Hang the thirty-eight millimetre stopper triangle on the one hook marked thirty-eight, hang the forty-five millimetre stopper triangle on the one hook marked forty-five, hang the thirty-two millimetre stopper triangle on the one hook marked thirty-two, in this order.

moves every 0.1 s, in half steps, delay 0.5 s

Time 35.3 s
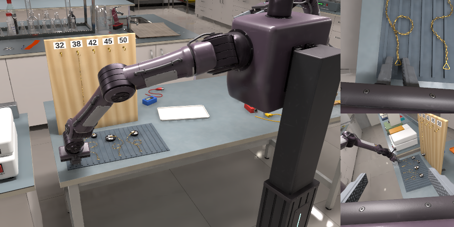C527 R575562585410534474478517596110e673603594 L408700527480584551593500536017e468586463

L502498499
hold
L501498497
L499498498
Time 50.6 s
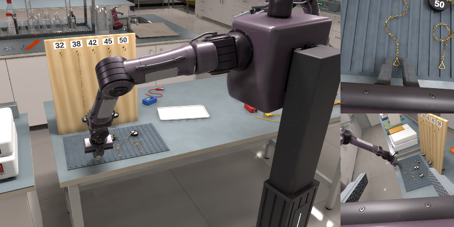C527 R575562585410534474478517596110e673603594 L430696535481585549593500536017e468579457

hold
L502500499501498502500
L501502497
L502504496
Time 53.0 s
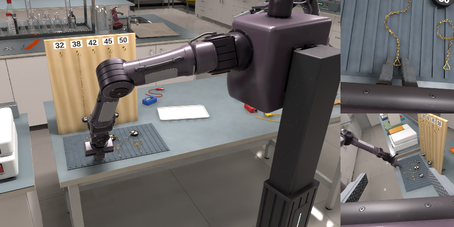C527 R575562585410534474478517596110e673603594 L430700535481585549593500537014e468581460

hold
hold
L503490501
L501478502
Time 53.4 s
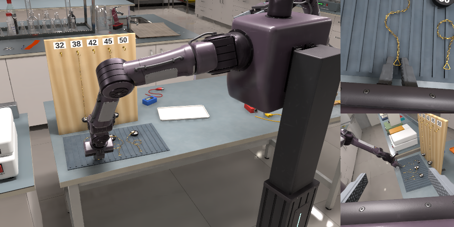C527 R575562585410534474478517596110e673603594 L430700535481585549593500537013e468581460

L498460508
L496442516
L492422530
L489406541
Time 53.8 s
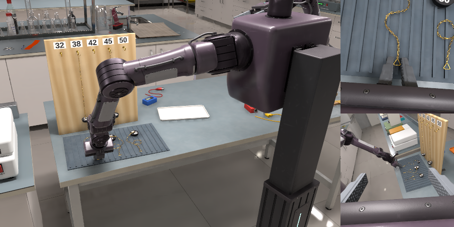C527 R575562585410534474478517596110e673603594 L430700535481585549593500537013e468581460

L486396555500498500500e493470509
L481390567
L479388575497498499500
L479390575497498499500
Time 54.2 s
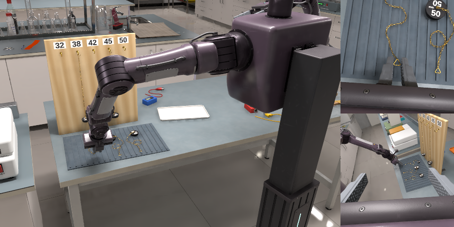C527 R575562585410534474478517596110e673603594 L429692537481585549593500537013e468578456

L480388577500498500500
L479388575500498500500
L482388568498498501500
L486388559498496501500e496458565
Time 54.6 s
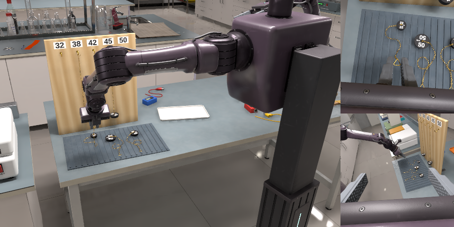C527 R575562585410534474478517596110e673603594 L425666551480585549593500538013e467571456

L488388547
L490386534
L492392518
L492400510
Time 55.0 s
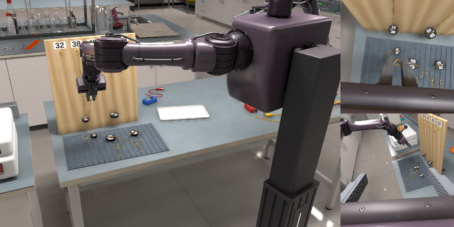C527 R575562586410534474478517596110e673603594 L419642568479585548592500539013e465566466

L490416503
L488430500500498500500
L484450500
L481468499503500501500
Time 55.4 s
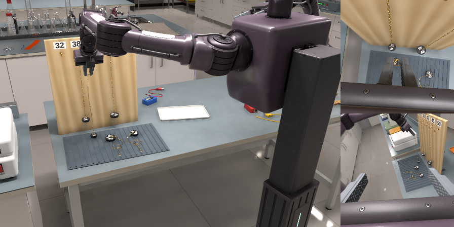C527 R575563586410534474478517596110e673603594 L417620577479586547591501541013e465557476

L478484499504500502500
L474492499506500503500
L469498499506500503500
L467498499509500504500
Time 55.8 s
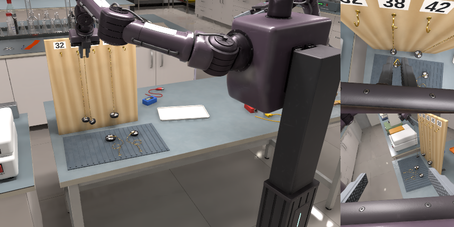C527 R575562585410534474478517596110e673603594 L414600578478585547591500541013e466550481

L468498500509500504500
L466498501509500504500
L469498502508500505500
L472498500508500505500
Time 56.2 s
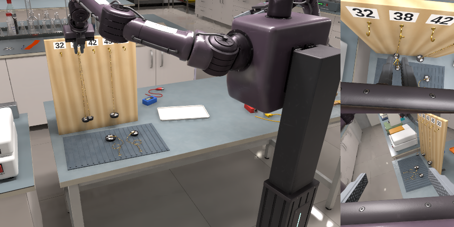C527 R575562586410534474478517596110e673603594 L408597578477584550591500541013e467549483

L477498500509500504500
L478498499509500504500
L483498498506500503500
L488498500504500502500
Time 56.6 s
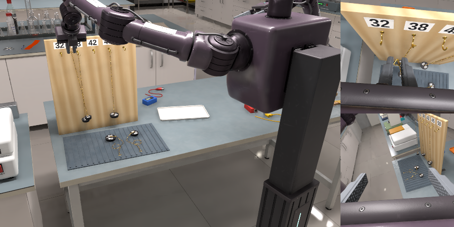C527 R575562586410534474478517596110e673603594 L400597579475580555591500541013e467550484

L491498501
L494498501503498501500
L498498501
hold
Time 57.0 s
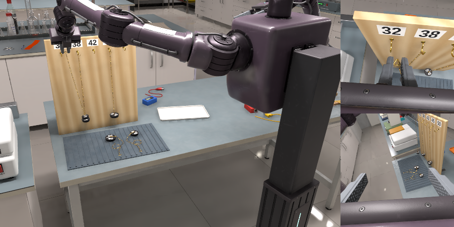C527 R575562586410534474478517596110e673603594 L394597579473575560591500541013e466552484

hold
hold
hold
hold
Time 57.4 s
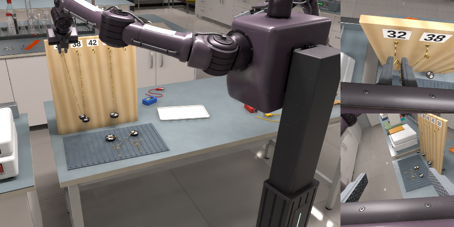C527 R575562586410534474478517596110e673603594 L392597580472574561591500541013e466552486

hold
L505498497
hold
hold
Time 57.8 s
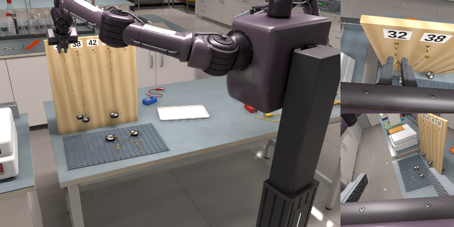C527 R575562585410534474478517596110e673603594 L392597580472574561591500541013e466553486

hold
hold
hold
hold
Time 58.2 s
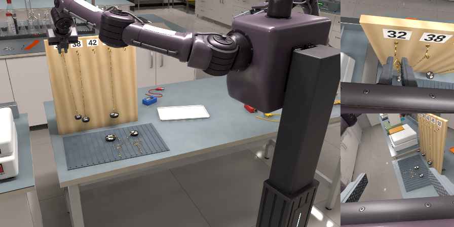C527 R575563586410534474478517596110e673603594 L392597580472574561591500541013e466553485

hold
hold
hold
hold
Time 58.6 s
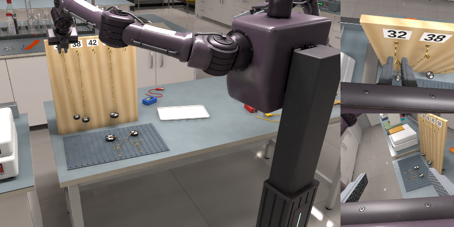C527 R575562586410534474478517596110e673603594 L392597580472574561591500541013e466553485

hold
hold
hold
hold
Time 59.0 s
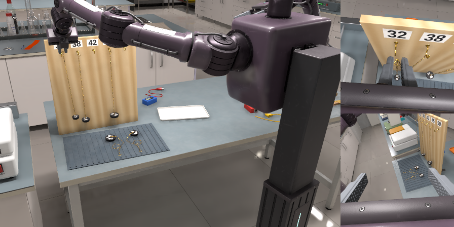C527 R575562586410534474478517596110e673603594 L392597580472574561591500541013e466553485

hold
hold
hold
hold
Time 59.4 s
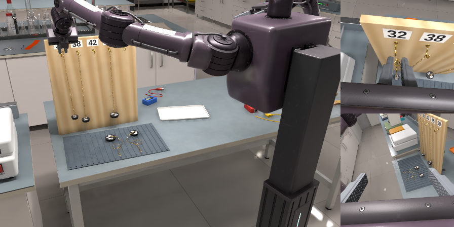C527 R575562586410534474478517596110e673603594 L392597580472574561591500541013e466553485

hold
hold
hold
hold
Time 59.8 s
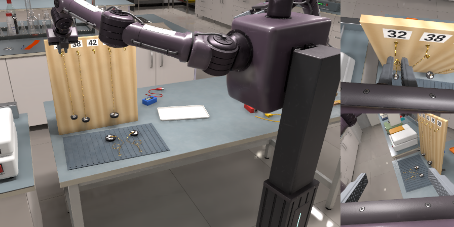C527 R575562586410534474478517596110e673603594 L392597580472574561591500541013e466553485

hold
hold
hold
hold
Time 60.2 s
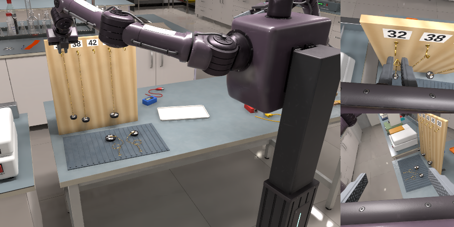C527 R575562586410534474478517596110e673603594 L392597580472574561591500541013e466553485

hold
hold
hold
hold
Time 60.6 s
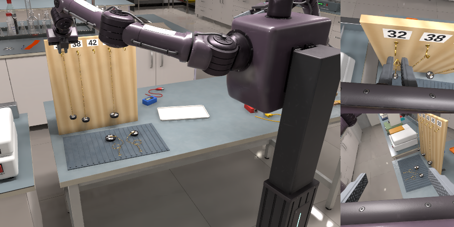C527 R575562586410534474478517596110e673603594 L392597580472574561591500541013e466553485

hold
hold
hold
hold
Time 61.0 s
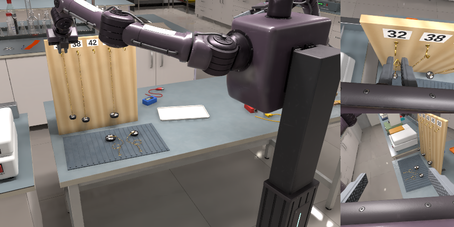C527 R575562586410534474478517596110e673603594 L392597580472574561591500541013e466553485

hold
hold
hold
hold
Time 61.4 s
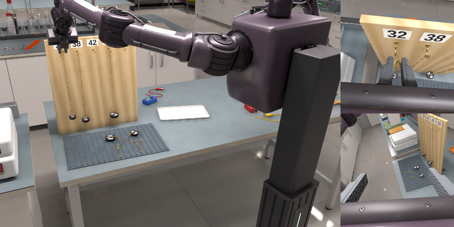C527 R575562586410534474478517596110e673603594 L392597580472574561591500541013e466553485

L502498503
L498498508
L496500514
L496500516498502501500
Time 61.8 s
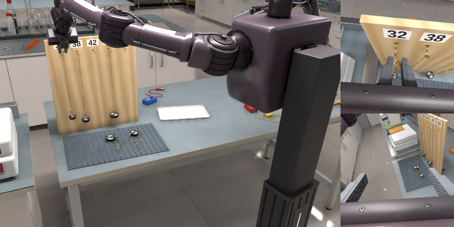C527 R575562586410534474478517596110e673603594 L392597580472574561591500541013e466553485

L495500515
L494500510
L496500505
L497500499
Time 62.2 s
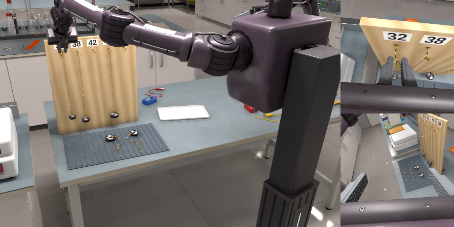C527 R575562585410534474478517596110e673603594 L391597581472574561591500541013e466552487

L501502497
L502506496
L502506496
L505506497
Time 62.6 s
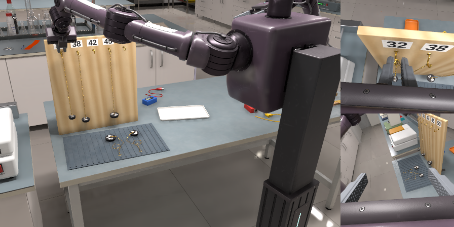C527 R575563586410534474478517596110e673603594 L389598585473575561591501540013e468552494

L507508496
L506508494
L503508494
L504508495
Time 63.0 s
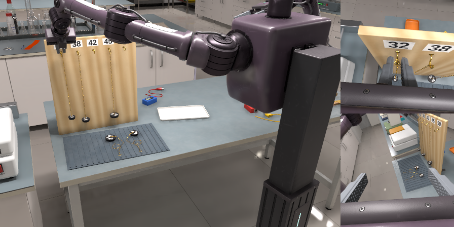C527 R575562585410534474478517596110e673603594 L388599585472574561591501541013e468553496

L504506500
L503504501
hold
hold
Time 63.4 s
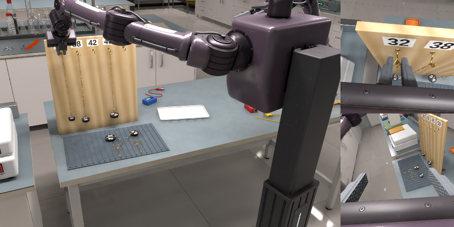C527 R575562586410534474478517596110e673603594 L389601584472574561591501541013e467554494

hold
hold
hold
hold
